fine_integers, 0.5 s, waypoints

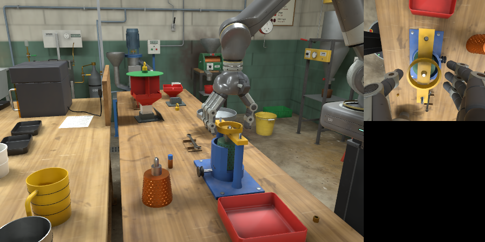R 513 -118 192, 0 0 -100, 99 -14 0, 104, tips 0 -65 176, 30 62 178, 0 62 178, -30 62 178. Camera 982 648 486, -35 -89 -30, -93 37 0
51267,-11783,19235,23741,20556,78,10376,0,-6481,17557,3034,6210,17809,0,6225,17786,-3034,6233,17794

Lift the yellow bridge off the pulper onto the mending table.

51249,-11766,19263,23736,20555,80,8930,0,-5931,17557,3034,5366,17805,0,5331,17781,-3034,5352,17790
